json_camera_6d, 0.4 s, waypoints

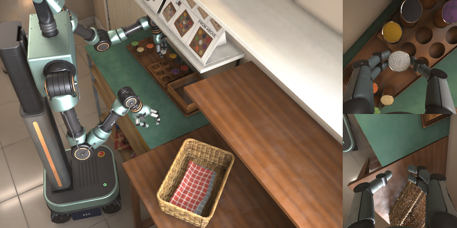R -94 41 1692, 38 47 80, 89 -41 -18, 33, tips 0 -26 145, 12 25 147, -12 25 146. L -53 -369 2158, 19 68 71, -26 73 -63, 38, tips 0 28 145, 12 -27 147, -12 -28 146. Base. Camera 1484, 3 -65 -76
{"right": {"position": [-0.094, 0.041, 1.692], "rotation": [-0.244, -0.778, 0.578, 0.894, -0.412, -0.176], "gripper": 0.033, "thumb": [0.000, -0.026, 0.145], "index": [0.012, 0.025, 0.147], "middle": [-0.012, 0.025, 0.146]}, "left": {"position": [-0.053, -0.369, 2.158], "rotation": [0.947, 0.060, -0.316, -0.258, 0.730, -0.633], "gripper": 0.038, "thumb": [0.000, 0.028, 0.145], "index": [0.012, -0.027, 0.147], "middle": [-0.012, -0.028, 0.146]}, "base": [0.000, 0.000, 0.000]}

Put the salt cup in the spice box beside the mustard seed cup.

{"right": {"position": [-0.094, 0.041, 1.692], "rotation": [-0.244, -0.778, 0.579, 0.894, -0.412, -0.177], "gripper": 0.033, "thumb": [0.000, -0.026, 0.145], "index": [0.012, 0.025, 0.147], "middle": [-0.012, 0.025, 0.146]}, "left": {"position": [-0.031, -0.337, 2.131], "rotation": [0.957, 0.030, -0.290, -0.218, 0.734, -0.643], "gripper": 0.023, "thumb": [0.000, 0.015, 0.142], "index": [0.012, -0.017, 0.144], "middle": [-0.012, -0.017, 0.144]}, "base": [0.000, 0.000, 0.000]}
